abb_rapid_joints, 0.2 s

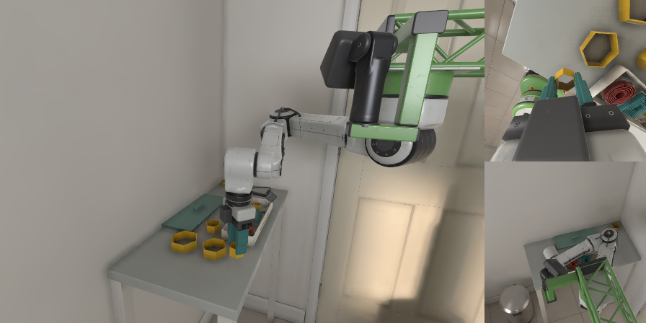R joints 41 92 -105 139 80 -78 53, 685 116 63, 0 0 -100, 72 -70 0, 37. Torso joints 354. Camera 509 640 434, 30 -92 -25, -95 -32 4
MoveAbsJ [41.1,92.5,-105.3,139.3,79.7,-78.2,53.2], vmax, fine, tool0;
g_MoveTo 36.5;
Set_torso [354.4];

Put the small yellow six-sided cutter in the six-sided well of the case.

MoveAbsJ [47.8,96.4,-101.9,141.4,84.5,-77.6,49.3], vmax, fine, tool0;
g_MoveTo 33.6;
Set_torso [351.8];
